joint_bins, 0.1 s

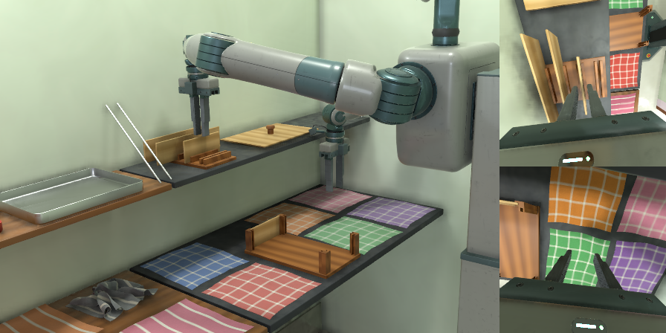R joints 73 49 -95 108 -106 77 -119, 550 -272 158, 0 0 -100, 0 -100 0, 55. L joints 105 25 -104 68 105 -88 -48, 740 193 425, 0 0 -100, -100 -2 0, 23. Torso joints 816. Base. Camera -551 1476 816, 63 -73 -27, -77 -64 -4

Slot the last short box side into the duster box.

128 128 128 128 128 128 128 110 126 128 128 129 127 130 129 46 128 128 128 128
